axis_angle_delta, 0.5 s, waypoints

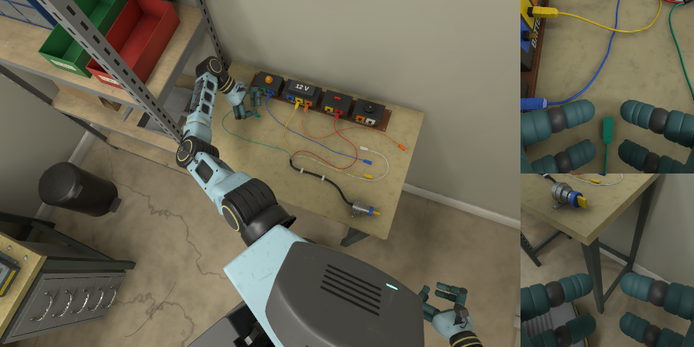R 316 -164 81, 35 74 -57, 91 -42 0, 18, tips 19 -17 109, 19 17 109, -19 17 109, -19 -17 109. L 299 584 36, 30 -58 -76, -89 -46 0, 17, tips 19 17 109, 19 -17 109, -19 -17 109, -19 17 109. Base. Camera 73 74 983, 9 32 -94, 79 -61 -13

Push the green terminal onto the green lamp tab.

right position: 0.0 0.0 0.0; rotation: 0.92 0.39 0.04 0.1; thumb: 0.0 0.0 0.0; index: 0.0 0.0 0.0; middle: 0.0 -0.1 0.0; ring: 0.0 0.0 0.0
left position: 0.0 0.1 -3.0; rotation: 0.66 0.49 0.57 1.0; gripper: 1.7; thumb: 0.0 0.0 0.0; index: 0.0 0.0 0.0; middle: 0.0 0.0 0.0; ring: 0.0 0.0 0.0
base: 0.0 0.0 0.0
